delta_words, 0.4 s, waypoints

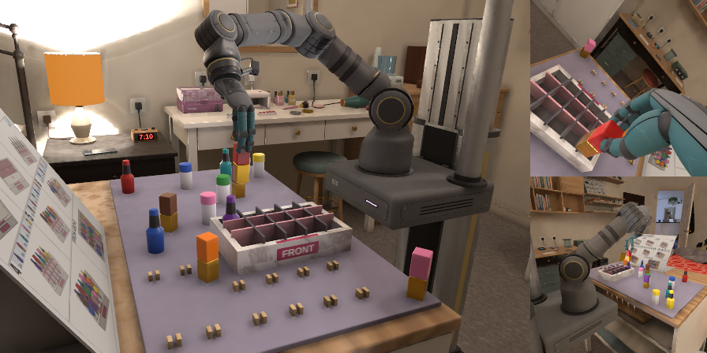R -40 186 748, -1 100 0, 39 1 -92, 21, tips 13 26 105, 19 60 108, 2 60 108. Base. Camera 377, 1 32 95, 100 -2 0

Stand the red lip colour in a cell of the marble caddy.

R right 20 down 5 near 22 ccw 2 close 15t500507499i500497500m500496499 B500500500
